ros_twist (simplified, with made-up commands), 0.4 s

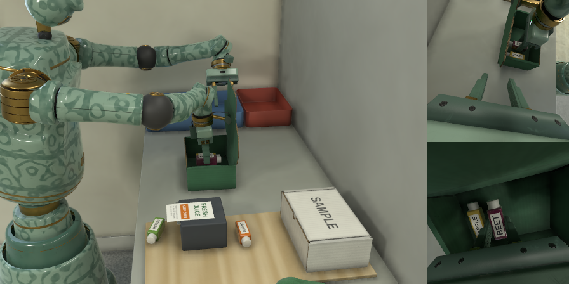R 551 3 44, 6 -1 -100, -1 -100 1, 28. L 633 188 163, -1 -58 -82, -100 1 0, 44. Base. Camera 438 -1324 714, 9 90 -42, 99 -11 -1

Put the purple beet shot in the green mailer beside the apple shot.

right_twist: {linear: {x: 0.001, y: 0.001, z: -0.034}, angular: {x: 0.00, y: 0.00, z: 0.00}}
right_gripper: {position: 0.025}
left_twist: {linear: {x: 0.000, y: 0.000, z: 0.000}, angular: {x: 0.00, y: 0.00, z: 0.00}}
left_gripper: {position: 0.044}
cmd_vel: {linear: {x: 0.000, y: 0.000}, angular: {z: 0.000}}
